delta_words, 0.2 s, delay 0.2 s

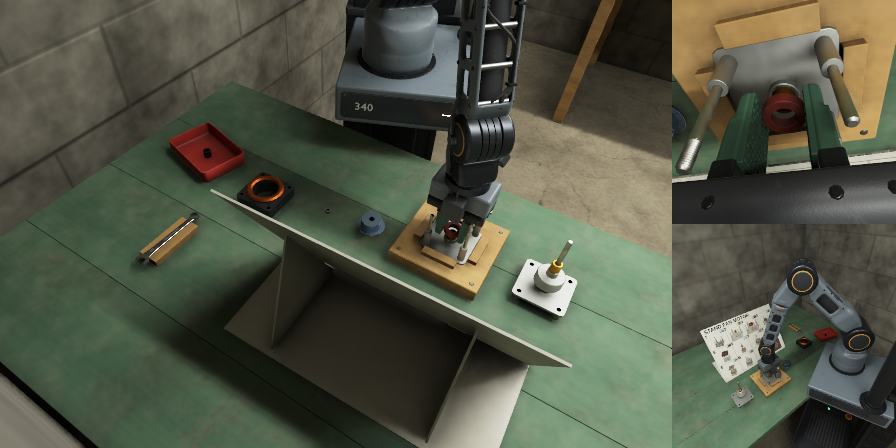R 206 605 541, 0 100 -1, 83 0 -55, 29. Base. Camera 1465, 1 74 67, 100 -1 0

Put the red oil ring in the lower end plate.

R down 8 close 8 B500500500
